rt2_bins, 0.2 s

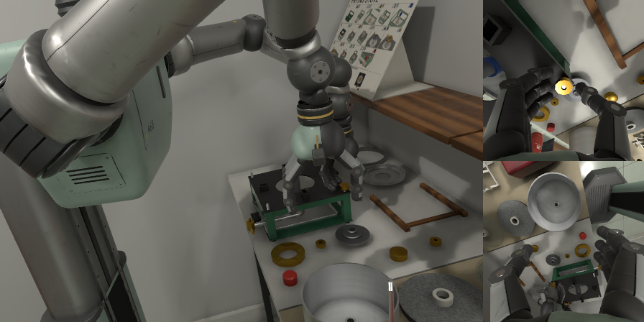R 409 -31 1093, 0 0 -100, -100 5 0, 99, tips 0 -59 145, 23 58 147, 0 58 147, -23 58 147. L 509 320 926, 0 0 -100, 84 -54 0, 37, tips 0 28 145, 23 -23 146, 0 -26 147, -23 -23 146. Base. Camera 338 -659 1448, -9 92 -38, 99 3 -17

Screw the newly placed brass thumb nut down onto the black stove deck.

0 128 128 128 128 128 128 54 128 128 128 128 128 128 128 128 128 128 128 128 128 127 128 128 128 216 184 128 127 128 128 128 128 128 129 128 128 127 129 128 128 128
